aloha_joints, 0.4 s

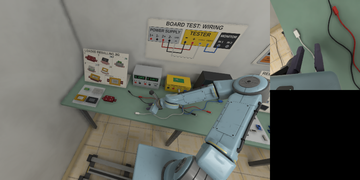R joints 36 67 59 133 -144 20 -126, 459 178 74, 21 63 -75, 95 -30 1, 28. Torso joints 523. Base. Camera 16 200 747, 64 13 -76, 20 -98 0
[0.635, 1.163, 1.034, 2.324, -2.518, 0.350, -2.195, 0.39, 0.523, 0.000, 0.000, 0.000]

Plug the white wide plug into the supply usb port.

[0.450, 1.172, 0.897, 2.250, -2.506, 0.129, -2.276, 0.39, 0.523, 0.000, 0.000, 0.000]
